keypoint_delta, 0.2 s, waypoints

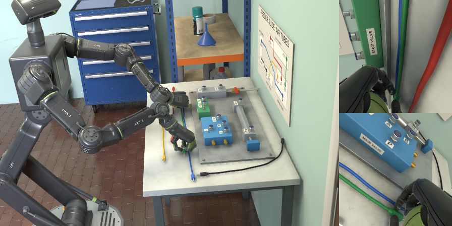R -15 980 1548, -10 99 -5, 99 9 -4, 2, tips 17 33 107, 18 57 108, 7 44 64, -10 41 57, -22 41 52. L -22 975 1969, -5 61 79, -100 -7 -1, 1, tips 18 -37 105, 19 -61 105, 6 -45 63, -10 -43 56, -22 -42 51. Base. Camera 1802, -4 46 89, 100 8 0

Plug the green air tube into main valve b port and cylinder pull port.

R499502515504497468495496469t500507497i501494497m500501499r500500500l500500500 L499504502504500501495500501t501496498i501503500m500500501r500500501l500500500 B500500500
